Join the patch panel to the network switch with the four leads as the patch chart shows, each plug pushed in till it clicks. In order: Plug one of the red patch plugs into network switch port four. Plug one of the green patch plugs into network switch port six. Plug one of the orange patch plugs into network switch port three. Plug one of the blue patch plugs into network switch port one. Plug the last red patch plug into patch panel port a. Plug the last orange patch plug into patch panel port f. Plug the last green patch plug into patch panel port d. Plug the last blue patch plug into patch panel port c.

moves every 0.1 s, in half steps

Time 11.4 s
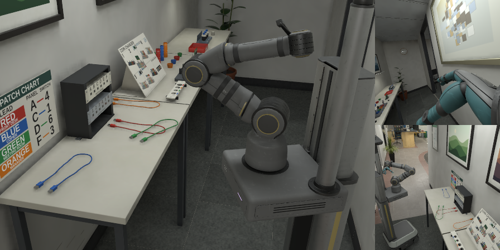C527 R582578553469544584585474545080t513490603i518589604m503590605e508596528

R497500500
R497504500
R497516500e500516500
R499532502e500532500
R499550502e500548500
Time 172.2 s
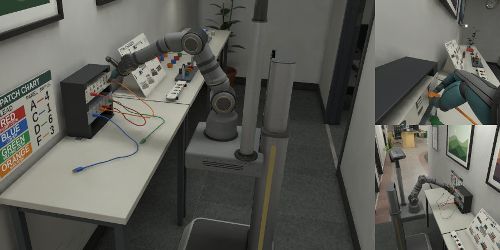C527 R410654668432572513518499598001t511529604i513549606m506538552e506593610

hold
hold
R493502499t503516494i503482493
R497500500t501500500i500499500
R499500502t500499500i500501500
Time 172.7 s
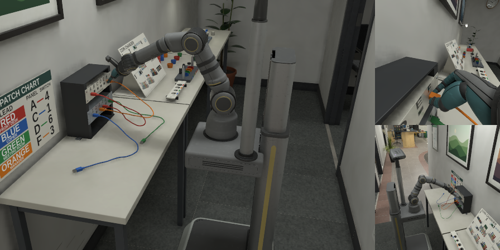C527 R410654668432572513518500598003t510529604i513550606m506538552e506593610

R500500500t500498500i500501500
R511500499498502499500t500498500i500501499
R525502494497504500500t500498500i500502500
R537502491497508500500t501494500i500507499m500499504
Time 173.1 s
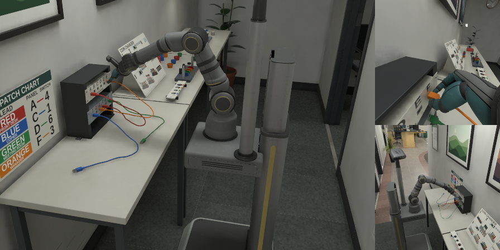C527 R411654668432572513518500598006t510526604i513553606m506538552e508592610

R540502491t502495500i500505499m500499503
R528500494500506500500t502497500i500503499m500499506
Rm500500504
Rm500499504
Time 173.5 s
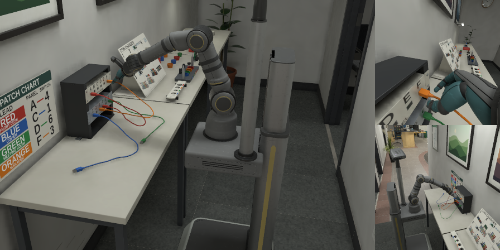C527 R417654667432572515522501598012t512522604i513557605m506537558e512590609

R500502500i500499500m500499503
hold
Rm500500502
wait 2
Rm500501501 B496500500
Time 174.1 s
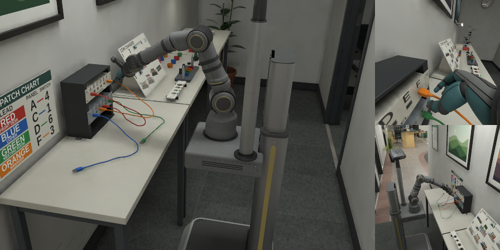C527 R417655667432572515522501598012t512522604i513557605m506536562e512590609

B483500500
R502498501 B468500500
B458500500
B460500500
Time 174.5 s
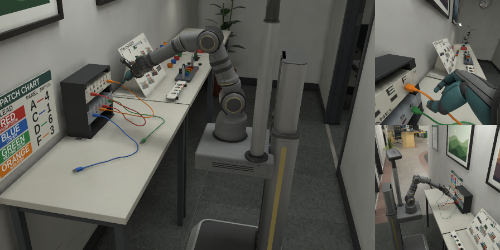C527 R429654664432572515522501598012t512522604i513557605m506537562e522590607

B472500500
hold
hold
hold
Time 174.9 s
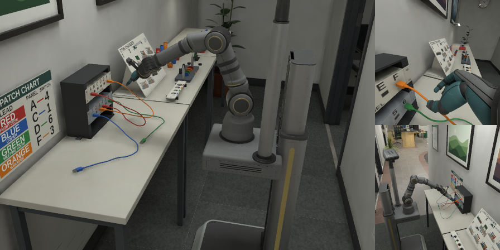C527 R433655663432572515522501598012t512522604i513557605m506537562e528590605

hold
hold
hold
hold
R521500483500484500500t501498500i500502500
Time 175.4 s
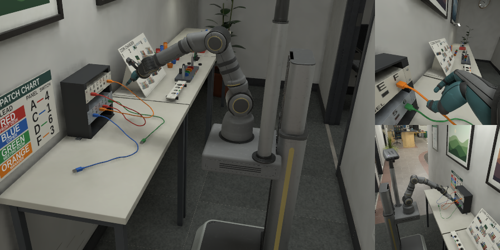C527 R434655663432572515522501598012t512522604i513557605m506537562e528590605

R544502464501466498500
R569504445500448497500
R579508432500440497500t500499500
R579514430500436497500
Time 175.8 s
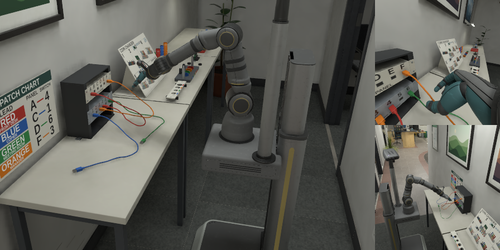C527 R443655655431573499498500600015t513520604i513558605m506537563e542586605

R573518427500434497500
R561524436501440496500e583500512
R548530443501446496500e567504535
R535538449501450496500e556512565
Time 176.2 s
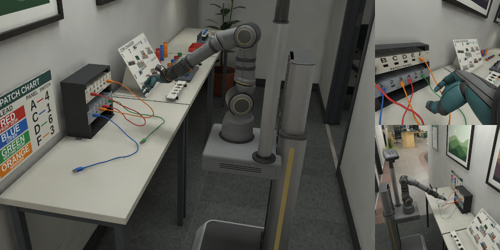C527 R454658643437574476464499593015t513520604i513559605m506537563e558586607

R524548453500450497500e547520596
R517556452500448497500e535532614
R510570449501446496500e520546633
R503584444502440497500e502562642
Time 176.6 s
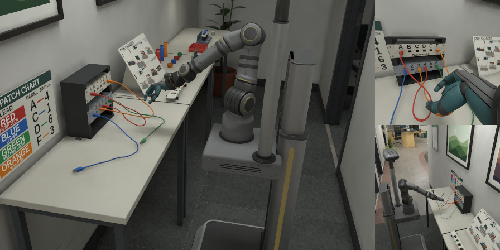C527 R458667634447574459438500579015t513520604i513559605m506537563e565590624

R498596445502436497500e484578646
R495602445502434497500e468590638
R494598457502438497500
R493590467502446497500
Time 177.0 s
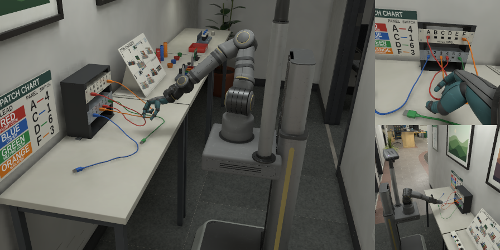C527 R458683624467576444414500551015t513520604i513559605m506537563e561604648

R495566481502462497500
R496538492
hold
hold
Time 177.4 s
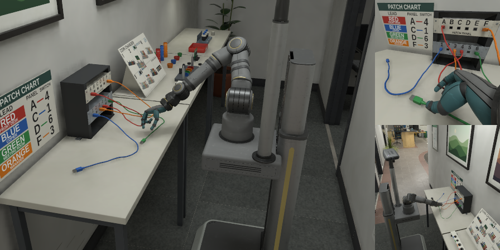C527 R458692621477577440407500536015t513520604i513559605m506537563e557612655

R499498502500500500500
hold
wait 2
R493514479
R485528460
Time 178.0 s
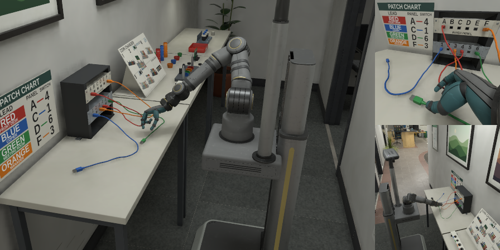C527 R458692620477577440407500536015t513520604i513559605m506537563e556612655

R481540447502502501500
R480542451
R486540463
R490538474500500500500
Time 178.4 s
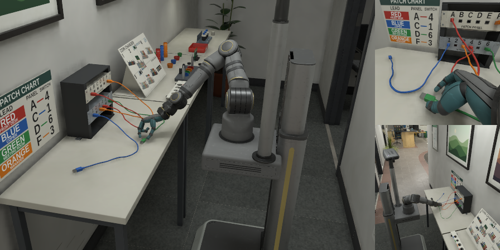C527 R455699612476577440407500536015t513520604i513559605m506537563e548616657

R496526486
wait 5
Rt499500500
hold
Ri499500500
Rt498500500
Rt498500501
Rt499502500i500498500
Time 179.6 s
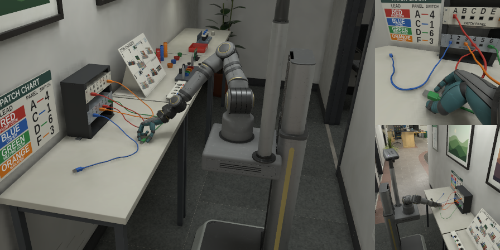C527 R454702611476577440407500536015t513520604i513559605m506537563e545619659

Rt499504500i500495500
Rt499505500
Ri500495500
Rt499505500i500495500
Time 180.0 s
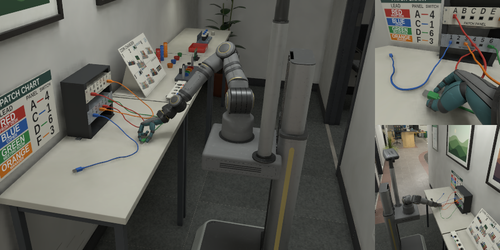C527 R454702611477577440407500536009t514524605i513555605m506537563e545619659

Rt499505500i500495500
Rt499506500i501494500
Rt499506500i501494500
Rt499504499i501495499
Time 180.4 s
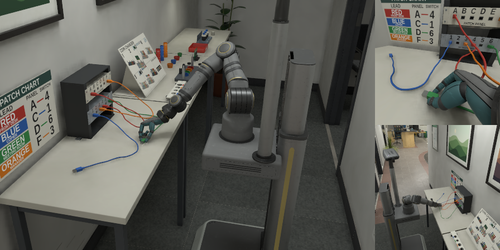C527 R454701611476577440407500536004t514527605i513551606m506537563e545619659

Rt500512496i502488496m500500498
Rt501519493i503482493m500500497
Rt501521492i503480492
Rt501520493m500500497
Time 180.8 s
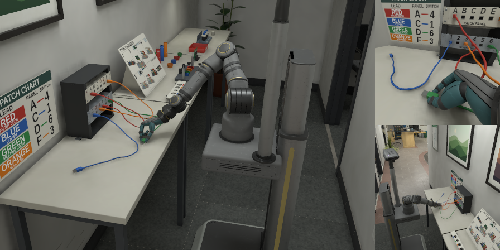C527 R454702611477577440407500536002t514528605i515549606m506537560e545619659

Rm500500497
hold
Rm500500497
hold
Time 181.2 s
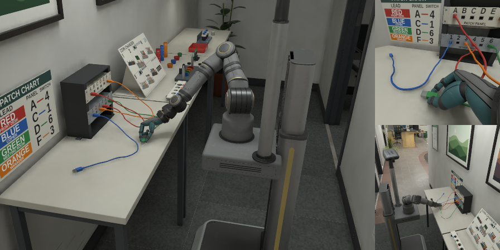C527 R454702611477577440407500536002t514528605i517549606m506537556e545619659

hold
Rm500500498
hold
hold
Rm500501498
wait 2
R507488521500502500500t501522491i500478490
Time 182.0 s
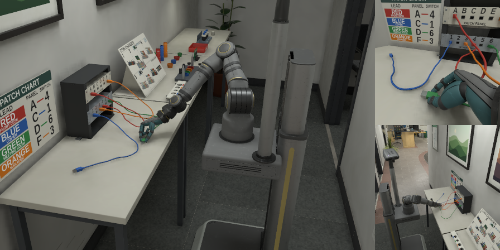C527 R454702611477577440407500536002t514528605i517549606m506538552e545618659

R513470541500506500500t501523491
R520436559500520500500t501520492i500480491
R521408560500536500500t502514496i501486495
R516384551500548500500t502512497i500488496
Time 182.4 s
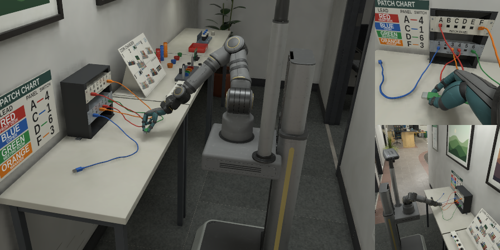C527 R457691620469577444412500548002t511529605i515549606m506538552e554611654

R510374539500554500500t503514496i500486495
R503384528500548500500t503517495i502483494
R501400521500542500500t503519493i503481492
R499414517499536502500t503520492i504479491
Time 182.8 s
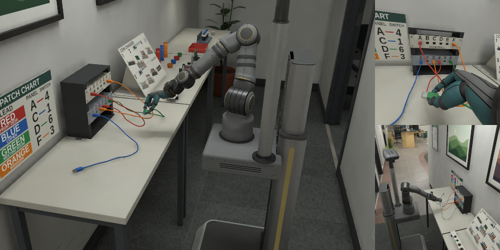C527 R458671626455577455429499570001t511529605i518549606m506538552e562593632

R496428515499532502500t503522491i502478490
R494446513500524500500t506522491i499478489
R491458511500520500500
R491466511500516500500t509523491i503478490
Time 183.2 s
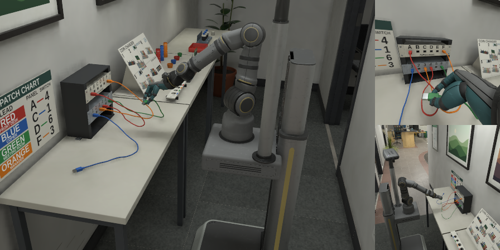C527 R457662628449577462440500580001t508529605i514549606m506538552e563587613

R491466511499516502500
R491466511500516500500t508520493i503481492
R491466511499516502500t505514495i502487495
R491468511500516500500t503513496i502489496
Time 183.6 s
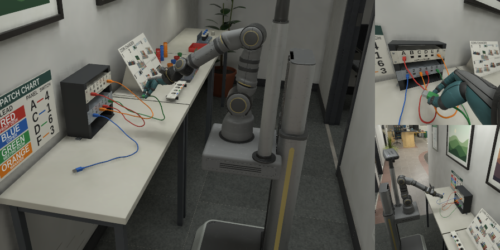C527 R455657630445576467448500585002t514528605i513549606m506538552e561585601

R482468516500520500500t501513496
R474466523500526500500i502488496
R465466528500530500500t500512496i502487496
R461466530500530500500e440516427
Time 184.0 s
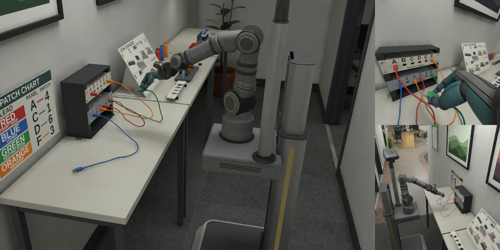C527 R451651634440576475461499592003t513529605i513550606m506538552e556586590

R454470532500532500500e428520433
R440478537500534500500
R428486543500538500500
R414494547500542500500
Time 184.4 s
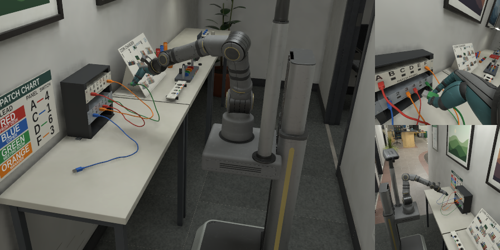C527 R441646640436576487480499598003t513528605i513550606m506538552e543590580

R402502550500546500500t501514496i503485495
R392514547498548499500t501517494i503483493
R388526539498548499500t501519493i503481492
R398536529498544499500t501521492i503480491
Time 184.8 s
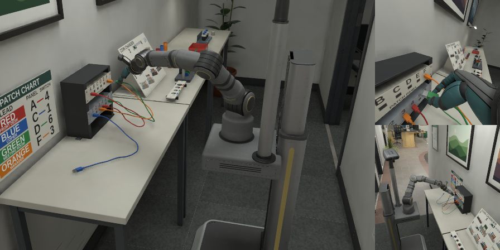C527 R423648648436577504507500600002t512529605i515549606m506538552e518605572

R418544519500540500500t502523491i503478490
R443538514502528501500i502477490
R471524508502516501500t505523491
Rt507523491
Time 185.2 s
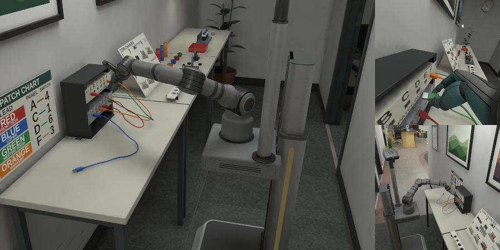C527 R414654650437577515522499597002t509529605i514549606m506538552e504620572

R499500502t506517494i502483493
Rt505512497i501488496
hold
Ri502488496
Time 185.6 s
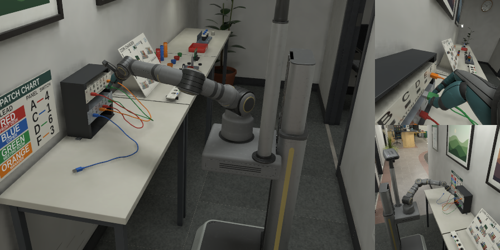C527 R414654650437576515523499597003t512528605i513549606m506538552e503621572

hold
hold
hold
R493498505
R487498510
